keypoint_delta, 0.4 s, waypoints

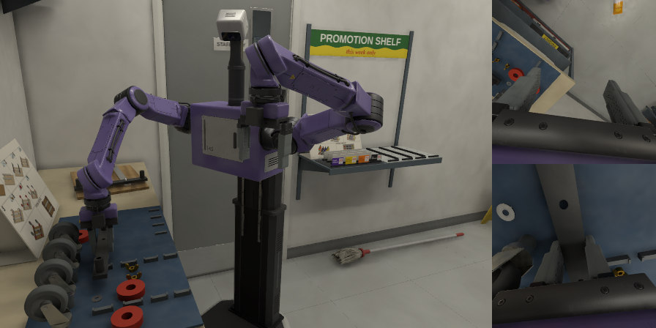R -402 505 877, 2 100 -5, 94 0 33, 34. L 41 193 729, 0 100 0, 79 0 -61, 94. Base. Camera 550, 0 27 96, 100 -2 0

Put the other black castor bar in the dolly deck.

R492360524502499522488499479 L501499502500500499500501499 B500500500
